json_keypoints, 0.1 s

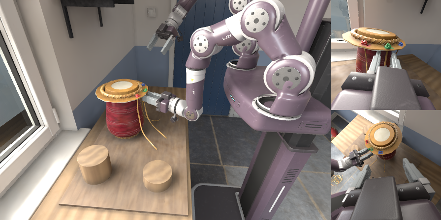R 466 -236 393, 46 54 -71, 75 -66 -1, 94. L 486 -53 226, 91 -42 3, -42 -91 -1, 30. Base. Camera 358 675 616, 5 -85 -53, -100 -8 2
{"right": {"points": [410.1, -300.5, 477.9, 423.0, -198.7, 393.7, 508.5, -273.8, 392.8]}, "left": {"points": [377.2, -2.7, 223.0, 475.3, -76.0, 226.0, 496.3, -31.0, 226.4]}, "base": [0.0, 0.0, 0.000]}

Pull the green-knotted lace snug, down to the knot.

{"right": {"points": [410.5, -299.9, 477.9, 423.4, -198.0, 393.7, 508.8, -273.1, 392.8]}, "left": {"points": [394.8, -11.8, 224.4, 493.2, -84.8, 227.7, 514.1, -39.8, 227.9]}, "base": [-0.1, 0.2, 0.000]}
